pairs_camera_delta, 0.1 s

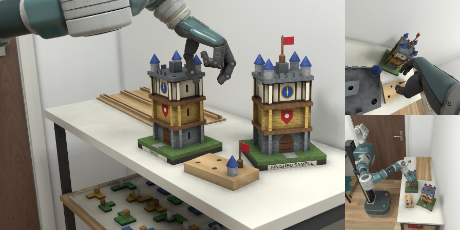R 78 -81 1111, 6 96 29, 100 -5 -4, 37, tips 15 21 124, 24 73 125, 7 73 125, -10 40 66, -21 39 59. Base. Camera 438, -4 -96 -28

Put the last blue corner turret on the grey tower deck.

position x=+6 y=+21 z=-13 rotation rx=+0.4 ry=+9.1 rz=+2.8 grip=-1 thumb thumb_x=+0 thumb_y=-1 thumb_z=+0 index index_x=+0 index_y=+0 index_z=+0 middle middle_x=+0 middle_y=+0 middle_z=+0 ring ring_x=+0 ring_y=+1 ring_z=+0 little little_x=+0 little_y=+0 little_z=+0 | base forward=+0 left=+0 turn_left=+0.0
